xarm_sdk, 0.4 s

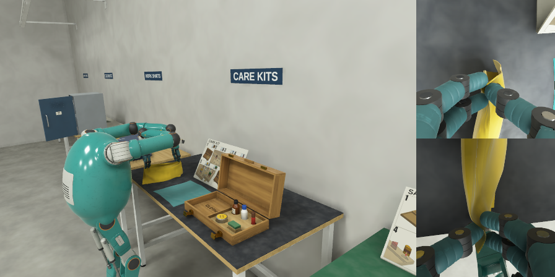R 313 40 125, -1 -4 -100, -21 -98 4, 0, tips 0 -10 146, 12 3 147, -12 5 147. L 541 -15 126, 13 -8 -99, -22 -97 4, 0, tips 0 8 147, 12 -6 148, -12 -4 148. Base. Camera -607 -1668 775, 64 73 -24, 74 -67 -4
right.set_servo_cartesian([313.2, 39.7, 124.7, 177.8, 0.4, -12.1])
right.set_gripper_position(0)
right.move_thumb(0.0, -10.3, 145.6)
right.move_index(11.5, 2.9, 146.6)
right.move_middle(-11.5, 5.3, 146.8)
left.set_servo_cartesian([541.5, -14.6, 126.1, 177.4, -8.5, -12.4])
left.set_gripper_position(0)
left.move_thumb(0.0, 8.0, 146.7)
left.move_index(11.5, -6.1, 147.7)
left.move_middle(-11.5, -4.3, 147.8)
base.move(0.0, 0.0, 0.0)

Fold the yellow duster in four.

right.set_servo_cartesian([323.8, 90.8, 85.4, 172.4, 0.2, -12.2])
right.set_gripper_position(1)
right.move_thumb(0.0, 2.2, 140.2)
right.move_index(11.5, -6.7, 142.3)
right.move_middle(-11.5, -3.9, 142.4)
left.set_servo_cartesian([552.4, 36.0, 86.9, 171.8, -6.8, -12.1])
left.move_thumb(0.0, -6.5, 139.9)
left.move_index(11.5, 3.9, 143.4)
left.move_middle(-11.5, 7.3, 142.1)
